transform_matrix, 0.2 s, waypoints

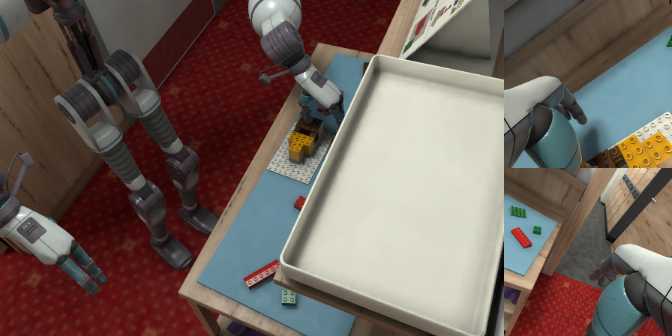R 425 -437 246, 0 1 -100, 100 1 0, 119, tips 21 -14 152, 30 130 154, 6 130 155. L 572 254 106, 4 0 -100, -99 -13 -4, 48, tips 20 -12 153, 21 -106 155, 9 -54 93. Base. Camera 1048 -470 1096, -44 40 -80, 78 62 -12
right matrix: -0.012 1.000 0.004 0.425 1.000 0.012 0.006 -0.437 0.006 0.004 -1.000 0.246; gripper: 0.119; thumb: 0.021 -0.014 0.152; index: 0.030 0.130 0.154; middle: 0.006 0.130 0.155
left matrix: 0.133 -0.990 0.045 0.572 -0.991 -0.133 -0.001 0.254 0.007 -0.044 -0.999 0.106; gripper: 0.048; thumb: 0.020 -0.012 0.153; index: 0.021 -0.106 0.155; middle: 0.009 -0.054 0.093
base: 0.000 0.000 0.000

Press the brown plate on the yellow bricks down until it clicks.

right matrix: -0.012 1.000 0.007 0.428 1.000 0.012 0.005 -0.436 0.005 0.007 -1.000 0.248; thumb: 0.021 -0.013 0.152
left matrix: 0.141 -0.985 0.097 0.574 -0.990 -0.140 0.013 0.255 0.000 -0.098 -0.995 0.099; gripper: 0.051; thumb: 0.024 -0.008 0.154; index: 0.022 -0.106 0.154; middle: 0.009 -0.054 0.092
